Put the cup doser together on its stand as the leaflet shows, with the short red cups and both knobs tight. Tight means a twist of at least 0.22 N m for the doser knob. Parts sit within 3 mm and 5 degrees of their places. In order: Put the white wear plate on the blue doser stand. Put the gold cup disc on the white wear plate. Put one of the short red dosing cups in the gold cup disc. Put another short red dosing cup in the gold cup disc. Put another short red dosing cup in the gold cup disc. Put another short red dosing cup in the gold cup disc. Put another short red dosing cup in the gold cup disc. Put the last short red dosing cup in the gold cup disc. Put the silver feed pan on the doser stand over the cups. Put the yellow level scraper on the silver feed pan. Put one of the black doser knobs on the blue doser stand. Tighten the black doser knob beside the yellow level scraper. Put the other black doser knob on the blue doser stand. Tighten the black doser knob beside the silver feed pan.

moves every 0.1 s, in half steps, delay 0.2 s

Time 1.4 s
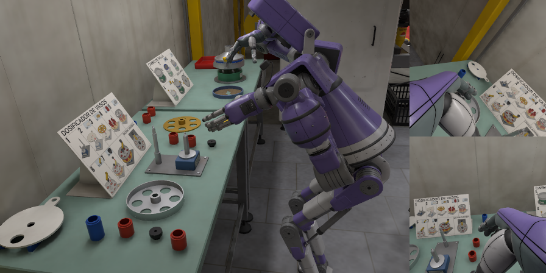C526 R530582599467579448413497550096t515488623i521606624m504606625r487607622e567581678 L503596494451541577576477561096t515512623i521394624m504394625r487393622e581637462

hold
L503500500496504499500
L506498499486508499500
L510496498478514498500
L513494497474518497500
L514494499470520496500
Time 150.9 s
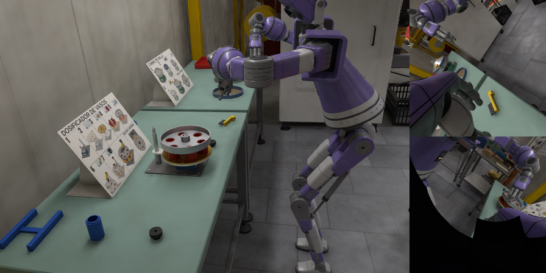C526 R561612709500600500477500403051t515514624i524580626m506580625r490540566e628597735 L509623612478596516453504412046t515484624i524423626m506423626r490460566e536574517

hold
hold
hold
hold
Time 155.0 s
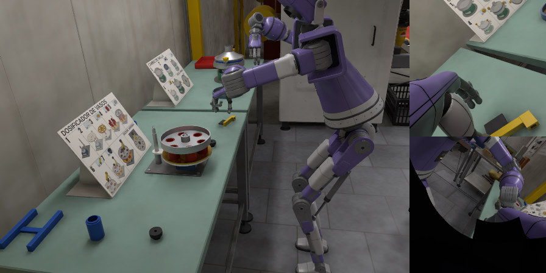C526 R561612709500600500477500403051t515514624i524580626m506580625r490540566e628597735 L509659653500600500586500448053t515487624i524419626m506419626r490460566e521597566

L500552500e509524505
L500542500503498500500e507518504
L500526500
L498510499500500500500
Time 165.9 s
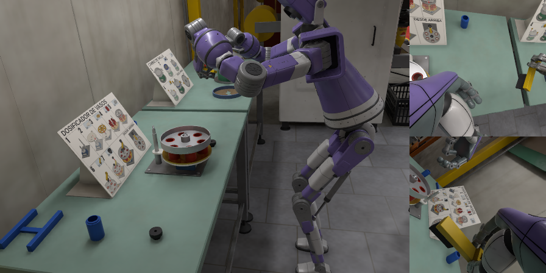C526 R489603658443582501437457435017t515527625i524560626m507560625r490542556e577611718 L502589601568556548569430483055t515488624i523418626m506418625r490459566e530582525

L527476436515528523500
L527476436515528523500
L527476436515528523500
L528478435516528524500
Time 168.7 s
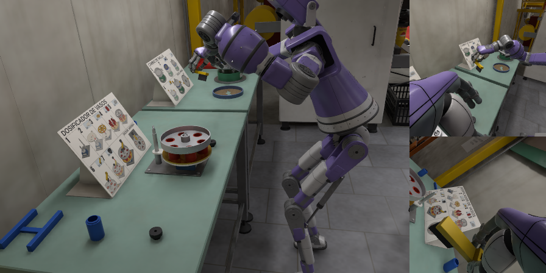C526 R477603648443582501437457435017t515527624i524559626m507560625r489543555e567611709 L511572538549582531553500415055t515488624i523418626m506418625r490459566e558575484

B527538499
B527539500
B527539500
B527538499
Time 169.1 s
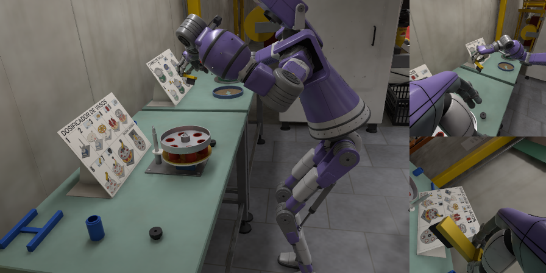C526 R463603636443582501437457435017t515527624i524559626m507560625r489543555e554611697 L497572526549582531553500415055t515488624i523418626m506418625r490459566e544575472

B526537499
Rt503515496i499493498m499494498 B525536499
B523533500
B521530500
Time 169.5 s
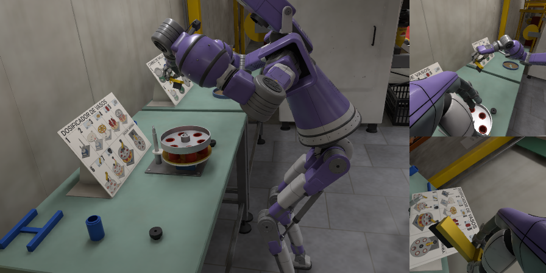C526 R451603625443582502437457435017t515527624i524559626m507560625r489543555e539611684 L485572515549582531553500415055t515488624i523418626m506418625r490459566e530575459

B518526500
B515522499
B511516499
B508512500
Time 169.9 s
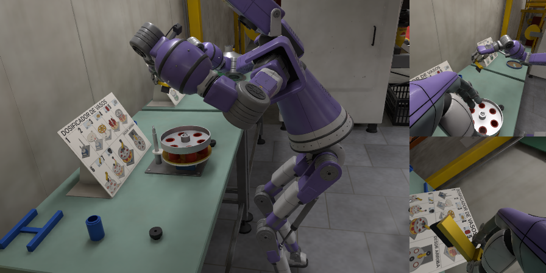C526 R438603613443582502437457435018t515527624i525560626m506560625r489543555e528611673 L472572503549582531553500415055t515488624i523418626m506418625r490459566e518575449

B505507500
hold
hold
hold
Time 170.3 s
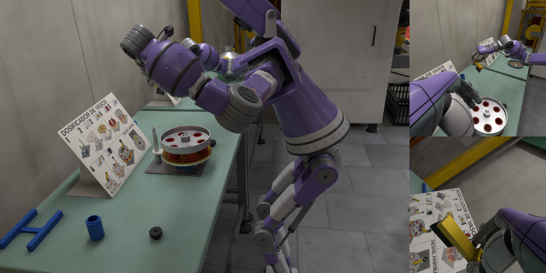C526 R434603610443582502436457436018t515527624i525560626m506560625r489543555e523611669 L468572499549582531553500415055t515488624i523418626m506418625r490459566e513575444

hold
hold
hold
hold
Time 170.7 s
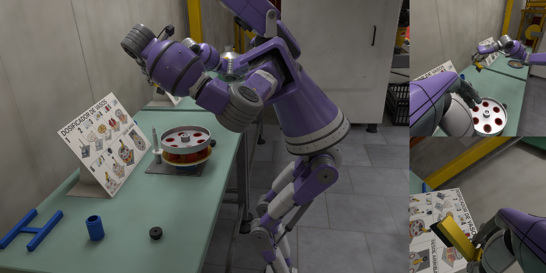C526 R435603610443582502437457436018t515527624i525560626m506560625r489543555e523611669 L468572500549582531553500415055t515488624i523418626m506418625r490459566e513575445

R502510478505494497500
R503520453509486495500
R505530429515478491500
R506538414519472490500
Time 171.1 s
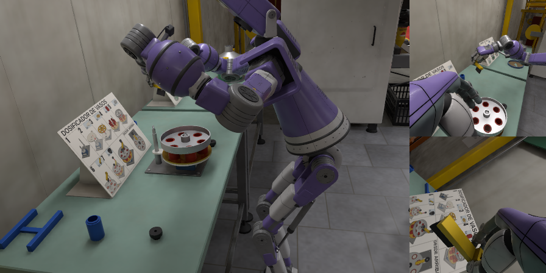C526 R435604607444583502438460433018t515527624i525560626m506560625r489543555e522611668 L468572500549582531553500415055t515488624i523418626m506418625r490459566e513575445

R505540406522470489500
R506542401523470488500
R506542401523470488500
R506544399523468488500
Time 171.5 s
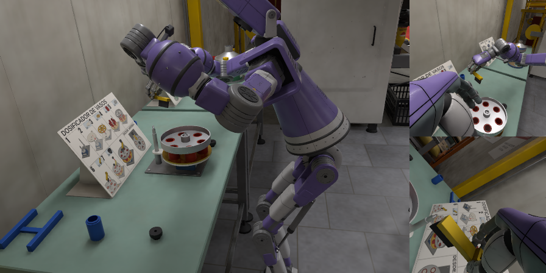C526 R436612589450586503450474417018t515527624i525560626m506560625r489543555e513611661 L468572500549582530553500415055t515488624i523418626m506418625r490459566e513575445

R507540404520470488500
R507536413519472490500
R506530430515478491500
R502522450512484495500
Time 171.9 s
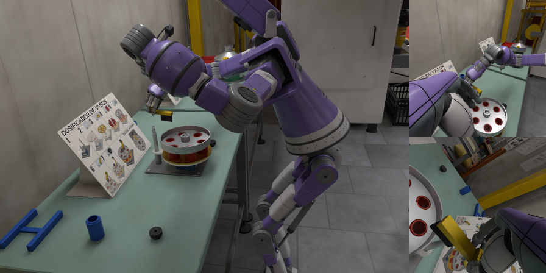C526 R437621569456590507468492406018t516527624i525560626m506560625r489543555e502609647 L468572500549582530553500415055t515488624i523418626m506418625r490459566e513575445

R503510474
R502502491t501514496
hold
hold
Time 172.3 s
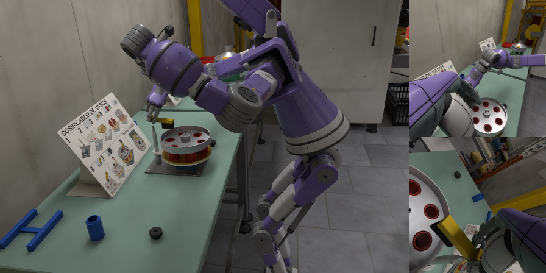C526 R438625560459590510477500403018t516527624i525560626m506560625r489543555e497607638 L468572500549582531553500415055t515488624i523418626m506418625r490459566e513575445

R498512499498496496500
R497524497495492493500
R497528497497492495500
R500526500
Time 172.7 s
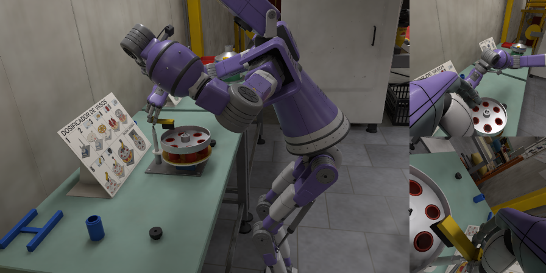C526 R438626560460591508479500402017t515528624i525560626m506560625r489543555e497607638 L468572500549582531553500415055t515488624i523418626m506418625r490459566e513575445

R500524500
R500524500
R499524502
R500524500
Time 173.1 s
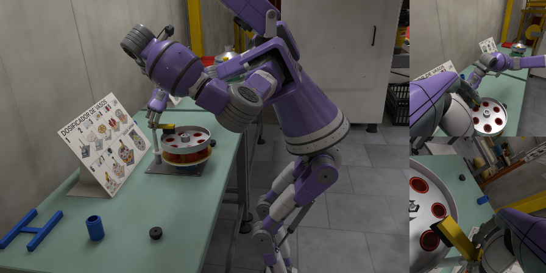C526 R438631560461592506482499402017t515528624i525560626m506560625r489543555e498610638 L468572500549582531553500415055t515488624i523418626m506418625r490459566e513575445

R500522500
R500520500
R502514501500494500500
R500506503500490500500
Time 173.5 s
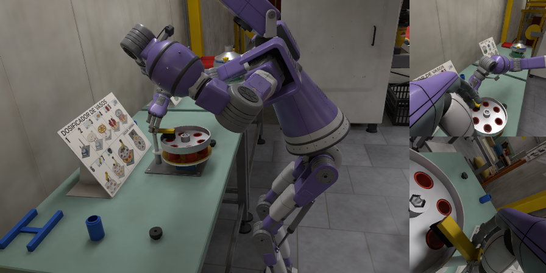C526 R438637560461592506482499402018t515527624i525560626m506560625r489543555e499613638 L468572500549582531553500415055t515488624i523418626m506418625r490459566e513575445

hold
hold
R500502500
hold
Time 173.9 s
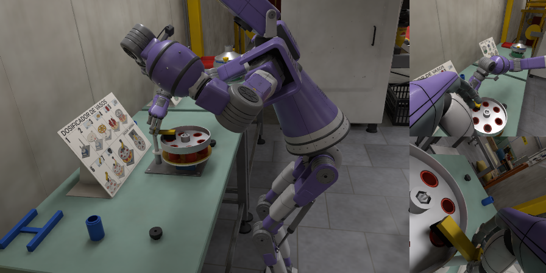C526 R438638560461592504486499401017t515528624i525560626m506560625r489543555e500613639 L468572500549582531553500415055t515488624i523418626m506418625r490459566e513575445

R500502500500498500500t501510498i498494498m500496498
Rt500503499i499498499m500499499
R500500500t500499500i500501500m500501500
R500498500t500499500i501501500m500501500
Rt500499500i501502500m500502500
Rt500498500i500503500m500503500
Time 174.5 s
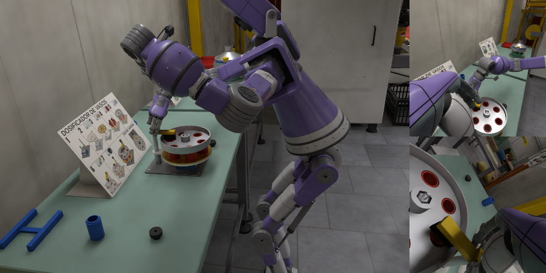C526 R438638560461592504487499401020t515526624i524561626m506560625r489543555e500613639 L468572500549582531553500415055t515488624i523418626m506418625r490459566e513575445

R500498500t500495500i500507500m500507500r500499502
Rt500493500i499511499m500510500r500499505
Rt500496500i499508499r500499506
Rt500499500r501499505
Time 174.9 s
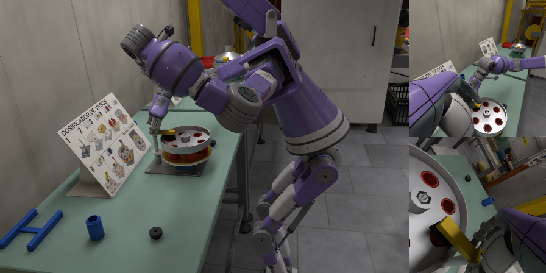C526 R438637560461592504487499401029t515523624i525566626m506566625r489543556e500613639 L468572500549582531553500415055t515488624i523418626m506418625r490459566e513575445

R500496500t500502500r501499505 L500502497t500499500
R500468500r500499504 L493518484499504504500t500495500i500502500m500503500r500500499
R503440505t500501500r500499503 L485536464497508510500t500498500m500501500r500501500
R518430528500502497500r500499502 L479552447494512516500t500496500i500502500m500502500
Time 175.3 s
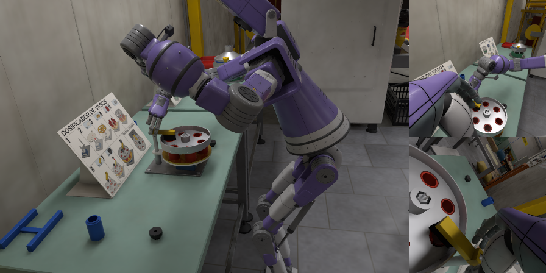C526 R438637560461592504487499401037t515521624i524572625m506572625r490541563e500613639 L468573499549582530552500415055t515488624i523418626m506418625r490459566e513575445

R537434556498502493500 L475566433492514519500t500501500i501500500m500499500r500500501
R551448579498502490500 L472574427492516522500
R560464591499502489500 L470574426492516522500
R561472592500502487500e547484581 L472574427492516522500
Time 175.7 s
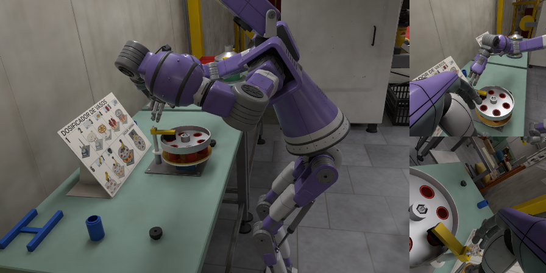C526 R443623568463593503486498401036t515521624i524572625m506572625r490540566e499607644 L463585487541588523545503411050t515485624i524420626m506420625r490460566e517574443

R561472592499502486500 L470574426489516522500i499500500
R562472595497502487500 L470574426489516522500
R562474595499502489500 L472574427491516521500
R565472598500504487500 L472578427492518522500
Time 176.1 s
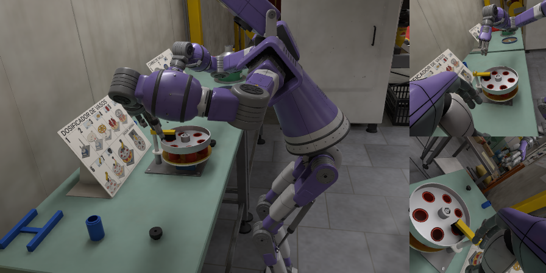C526 R456616586471596503484498401036t515521624i524572625m506572625r490540566e509604660 L456600472529595514534504406052t515486624i524420626m506419625r490460566e518574443

R564472595499504486500 L474582431492518522500
R564474595499502486500 L478592442491516521500
R563472596499502486500 L483600455492514519500
R563472596500502487500 L489604470494512516500
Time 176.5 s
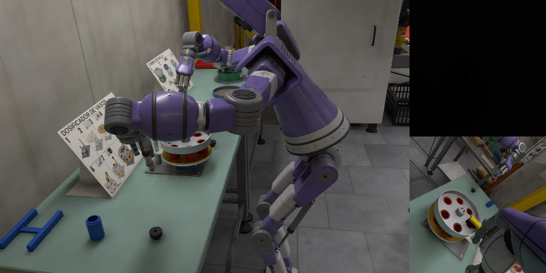C526 R470611606478598502482498402036t515521624i524572625m506572625r490540566e523601674 L450617457516599507522504403052t515486624i523420626m506419625r490460566e515577444

R562472595499502489500 L494606482494508513500
R563474596497502487500 L498610493494508511500
R563472596499502486500 L500606500494508511500
R563472594500502487500 L502586501495506509500
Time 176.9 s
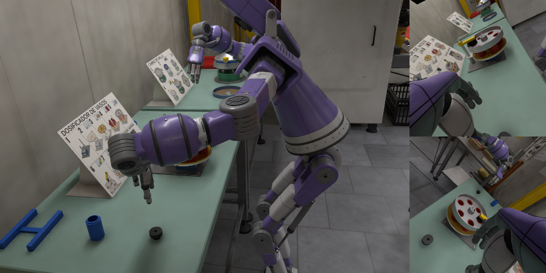C526 R483605625485599501480498402036t515521624i524572625m506572625r490540566e541595684 L448639451506600502514502401052t515486624i523420626m506419625r490460566e514581444

R563472594500502487500 L500564500498504506500
R563472594497502487500 L500536500
R557474588499502489500
R548480576500502490500
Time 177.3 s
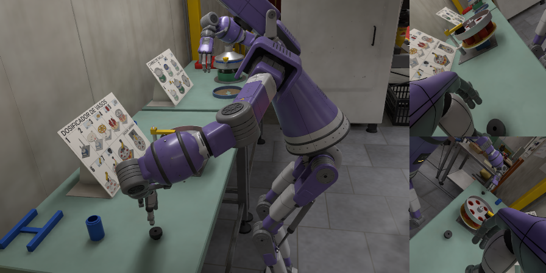C526 R496599645494600501478499402036t515521624i524572625m506572625r490540566e560586689 L448656451501600500510500400052t515486624i523420626m506419625r490460566e513586445

R540484559499502492500
R521492531
R507498511 L500500500
hold
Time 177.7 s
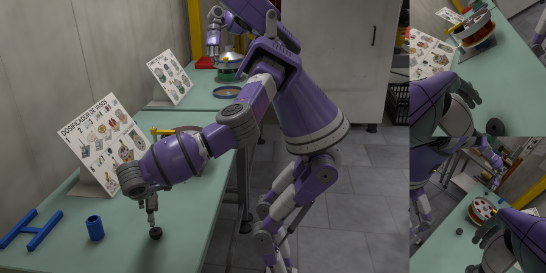C526 R506595659500600499477499403036t515521624i524572625m506572625r490540566e575574689 L448656451500600500510500400052t515486624i523420626m506419625r490460566e512587446

R500500500
L500504500
L500520500
L499540502
L499552502500500503500
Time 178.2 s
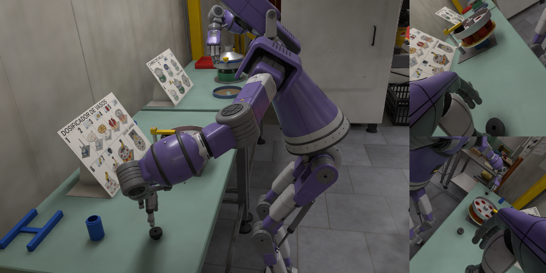C526 R506595659500600499477499403036t515521624i524572625m506572625r490540566e576573689 L448657451500600500510500401052t515486624i523420626m506419625r490460566e512587446

L499554502e488520508
L500550500
L500542500
L500526500
